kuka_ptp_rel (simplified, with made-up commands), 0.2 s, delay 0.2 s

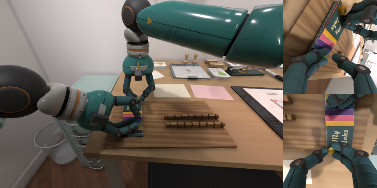R joints 71 13 -45 65 -132 98 139, 523 1 44, 0 0 -100, -6 100 0, 6, tips 0 -12 145, 12 11 146, -12 12 147. L joints 26 32 -34 115 -137 55 -5, 425 16 43, 39 -66 -65, 42 -50 76, 8, tips 0 13 145, 12 -12 146, -12 -12 147. Torso joints 461. Base. Head -1 35. Camera 195 -2 285, 82 -1 -57, -2 -100 0

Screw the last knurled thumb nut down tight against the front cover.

R: PTP_REL {A1 0.00, A2 -0.10, A3 0.06, A4 -0.07, A5 -0.09, A6 0.03, A7 0.66}
R: GRIP(0.0)
R: SET_middle({middle_x 0.0, middle_y -1.8, middle_z -1.0})
L: GRIP(10.6)
